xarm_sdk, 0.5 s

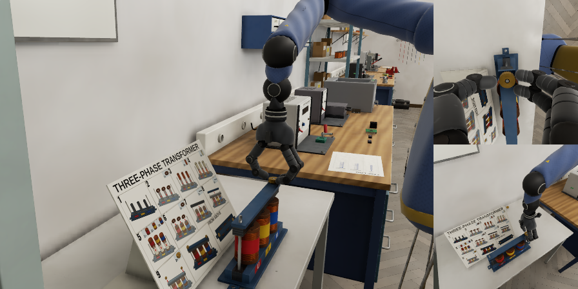R 533 -50 164, -1 0 -100, -100 -6 1, 30, tips 0 -27 158, 15 25 160, -15 26 160. Base. Camera 64 910 551, 55 -79 -26, -82 -57 1
arm.set_servo_cartesian([533.1, -50.0, 163.5, 179.7, 0.2, -86.7])
arm.set_gripper_position(166)
arm.move_thumb(0.0, -26.7, 158.1)
arm.move_index(15.2, 25.3, 160.0)
arm.move_middle(-15.2, 25.7, 160.5)
base.move(0.0, 0.0, 0.0)

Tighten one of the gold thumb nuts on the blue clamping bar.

arm.set_servo_cartesian([532.8, -48.2, 163.9, 179.8, 0.4, -31.0])
arm.set_gripper_position(165)
arm.move_thumb(0.0, -26.5, 158.0)
arm.move_index(15.2, 24.7, 159.9)
arm.move_middle(-15.2, 25.5, 160.4)
